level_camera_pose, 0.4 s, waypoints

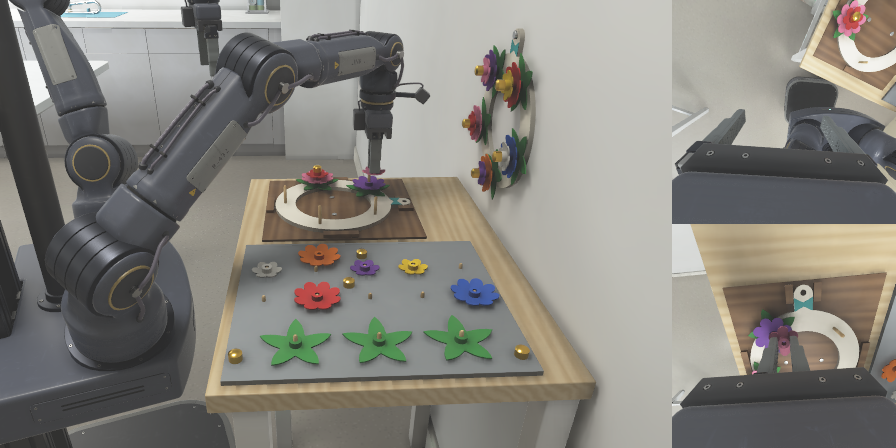R 82 394 1013, 0 100 0, 6 0 -100, 16. L -263 222 1137, 0 100 0, 37 0 -93, 110. Base. Camera 473, 1 47 89, 100 -1 0
R521599503500600500506500400016 L434555534500600500537500407110 B500500500

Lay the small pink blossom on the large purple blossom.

R519599508500600500505500400016
